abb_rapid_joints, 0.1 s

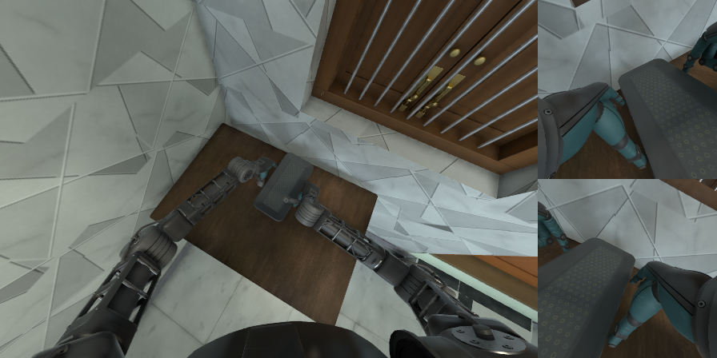R joints 2 32 -44 110 -14 -78 95, 431 -177 827, 12 14 -98, 78 -63 1, 72, tips 15 -12 123, 15 106 123, 7 43 74, -10 40 66. L joints 37 15 -62 72 46 -43 10, 538 -39 826, -13 -15 -98, -78 62 1, 72, tips 15 13 123, 15 -106 123, 7 -44 74, -10 -41 66. Torso joints 467. Base. Head -6 69. Camera 216 -6 1605, 36 -4 -93, -10 -99 0
T_ROB_R: MoveAbsJ [1.9,31.8,-44.4,110.1,-14.3,-78.0,95.0], vmax, fine, tool0;
T_ROB_R: g_MoveTo 71.9;
T_ROB_R: Set_thumb [15.1,-12.2,123.0];
T_ROB_R: Set_index [15.2,106.0,123.4];
T_ROB_R: Set_middle [6.5,43.3,74.4];
T_ROB_R: Set_ring [-9.8,40.1,65.8];
T_ROB_L: MoveAbsJ [37.0,15.3,-62.3,71.5,45.5,-43.4,9.9], vmax, fine, tool0;
T_ROB_L: g_MoveTo 72.4;
T_ROB_L: Set_thumb [14.6,12.7,122.8];
T_ROB_L: Set_index [15.2,-105.8,123.2];
T_ROB_L: Set_middle [6.5,-43.6,73.8];
T_ROB_L: Set_ring [-9.9,-40.5,65.9];
Set_torso [466.7];
Set_base [0.0,0.0,0.0];
Set_head [-5.8,68.7];

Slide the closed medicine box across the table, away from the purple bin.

T_ROB_R: MoveAbsJ [2.9,30.4,-44.7,109.0,-14.4,-78.4,94.6], vmax, fine, tool0;
T_ROB_R: g_MoveTo 71.8;
T_ROB_R: Set_thumb [15.1,-11.5,123.3];
T_ROB_R: Set_index [15.7,106.7,123.3];
T_ROB_R: Set_middle [6.5,43.3,74.0];
T_ROB_R: Set_ring [-9.8,40.1,65.4];
T_ROB_L: MoveAbsJ [36.7,14.8,-62.5,72.1,44.1,-43.6,11.1], vmax, fine, tool0;
T_ROB_L: g_MoveTo 72.5;
T_ROB_L: Set_thumb [14.8,12.9,123.1];
T_ROB_L: Set_index [15.2,-106.3,123.2];
T_ROB_L: Set_middle [6.5,-43.6,73.2];
T_ROB_L: Set_ring [-9.9,-40.6,65.5];
Set_head [-5.9,68.6];
